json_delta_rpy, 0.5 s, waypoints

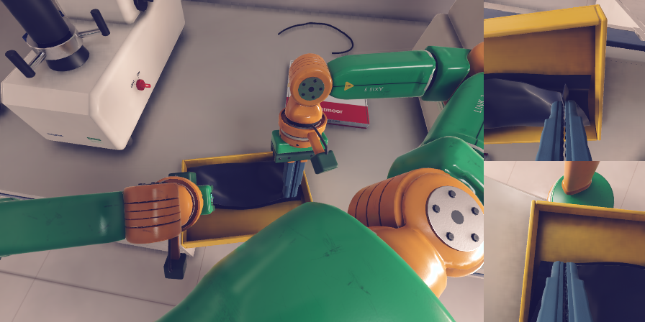R 204 -226 859, -25 14 -96, 48 88 1, 2. L 295 -79 862, 33 -28 -90, 53 85 -7, 2. Camera 107 -41 1299, 41 -29 -87, -58 -81 0

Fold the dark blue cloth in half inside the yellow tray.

{"right": {"position": {"x": -2.8, "y": 2.3, "z": -23.8}, "grip": 0.07}, "left": {"position": {"x": 4.9, "y": -2.5, "z": -24.9}, "grip": 0.00}}
